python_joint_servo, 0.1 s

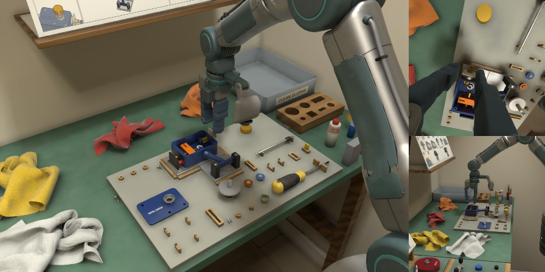R joints 14 37 91 0 52 -97, 612 -145 92, 0 0 -100, -99 11 0, 35. Torso joints 113. Base. Camera 13 436 695, 59 -53 -60, -66 -75 0
arm.servo_j([0.245, 0.643, 1.588, 0.001, 0.904, -1.701])
arm.gripper.move(0.035)
torso.move(0.113)
base.move(0.000, 0.000, 0.000)

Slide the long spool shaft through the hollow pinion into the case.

arm.servo_j([0.246, 0.637, 1.581, 0.001, 0.918, -1.702])
